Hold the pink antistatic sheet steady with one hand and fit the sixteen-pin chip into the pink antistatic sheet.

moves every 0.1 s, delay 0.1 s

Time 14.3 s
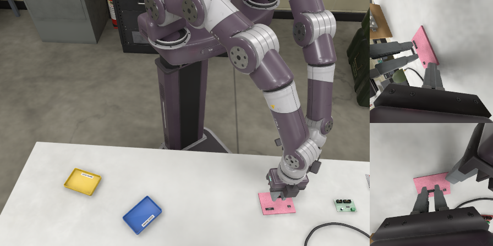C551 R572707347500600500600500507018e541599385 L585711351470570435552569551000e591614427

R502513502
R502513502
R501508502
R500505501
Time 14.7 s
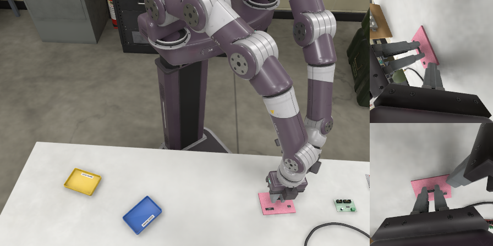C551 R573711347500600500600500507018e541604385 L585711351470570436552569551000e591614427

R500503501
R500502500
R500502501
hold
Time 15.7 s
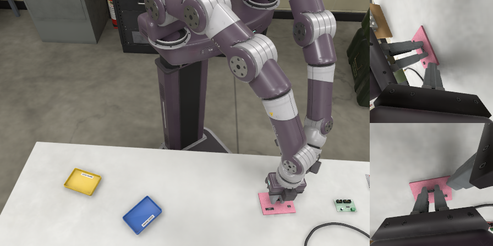C551 R573713347501600499600499506018e541606385 L585711351470570435552569551000e591614427

R499501501
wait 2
R499501501500500500515
R499501501500500500507
hold
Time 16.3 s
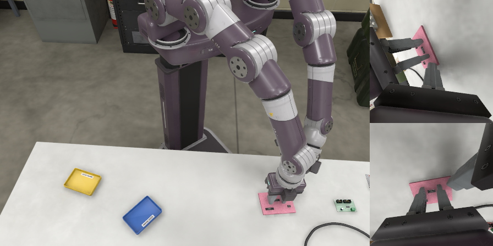C551 R573714347500600500600500506027e541606385 L585711351470570435552569551000e591614427

hold
R500498500500500500500
R500495500
R500489500 L502499505
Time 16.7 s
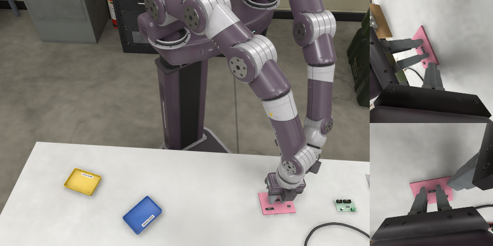C551 R572713347500600500600500506025e541605385 L585711351470570435552569551000e591614427

R500483501499500499500 L505491511
R500478501495500496500 L508482519
R500474503491500492500 L510475525
R498474504488500490500 L511475530
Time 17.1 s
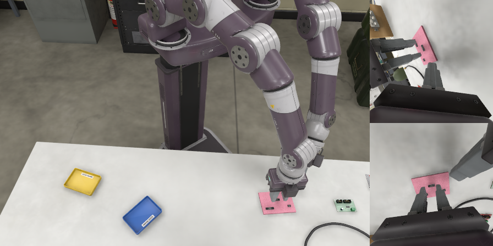C551 R573705347506600493600494507025e540594386 L589706358471571436552568552000e594605430

R497477504487500489500 L513477531
R496480506486500488540 L514480531500501500540
R494482507486500489540 L514481531500501500540
R493484508489500491540 L512483527500500500540
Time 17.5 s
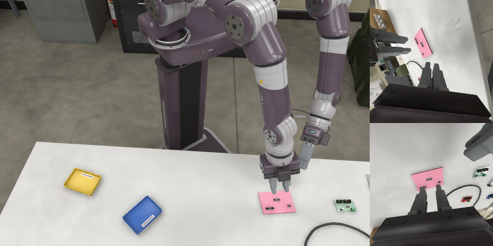C551 R571696349523594473597479509025e536581391 L594697370471571435552568551038e598594437

R494488508492500493540 L508488521500500500540
R496493506496500496540 L504493512501501500540
R498498503498500499540 L502497506501501501517
R499499500500500500529 L501498501
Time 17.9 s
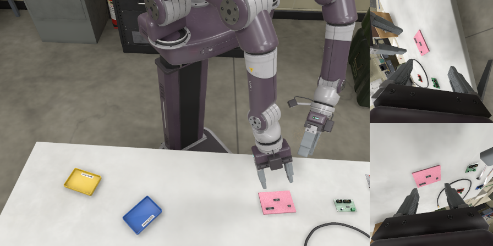C551 R569693351529590466596474511079e534578393 L597693376471571436552568551094e600590440

L499500501500500500500
hold
hold
hold
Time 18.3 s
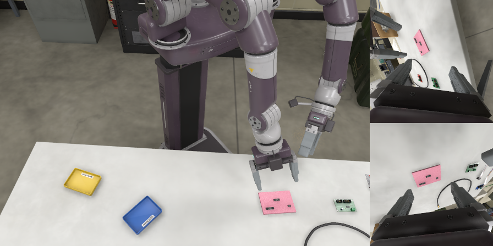C551 R569693351529590467596474511094e534578393 L597693376471571436552568551094e600590440

hold
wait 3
L499499500
hold
hold
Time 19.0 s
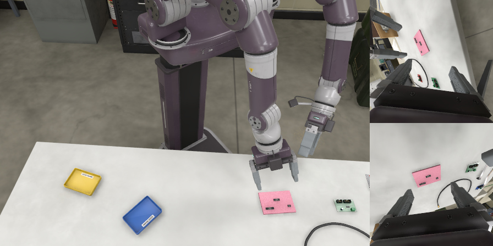C551 R569693351528590467596474511094e534578393 L597693376471571436552568551094e600590440

L499499501
hold
hold
hold
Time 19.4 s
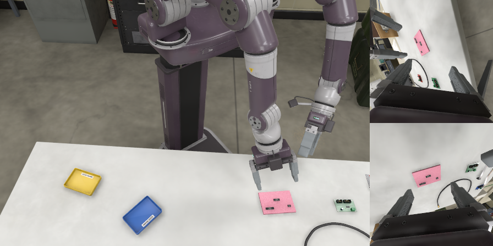C551 R569693351528590467596474511094e534578393 L597693376471571436552568551094e600590440

hold
hold
hold
hold
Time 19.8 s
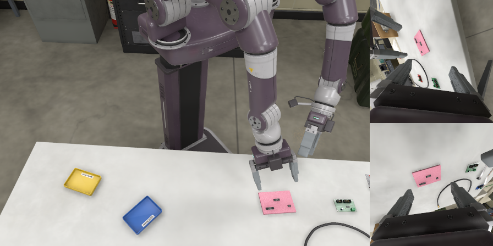C551 R569693351528590467596474511094e534578393 L597693376471571436552568551094e600590440

done
